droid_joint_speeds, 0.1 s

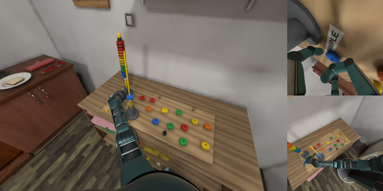R joints -46 42 56 -39 -44 -96, 585 478 28, 33 53 -78, -94 23 -24, 64, tips 0 -43 144, -19 -11 99, -49 28 153. Torso joints 564. Base. Head 23 45. Camera 105 32 682, 65 28 -70, 40 -92 0

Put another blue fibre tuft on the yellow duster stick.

[0.00, 0.01, -0.18, -0.13, 0.13, 0.17, 0.56, 0.000, 0.000, 0.000, 0.000, 0.000, 0.000, 0.000, 0.000, 0.000, 0.000, 0.000, 0.000, 0.00, 0.00, 0.00]
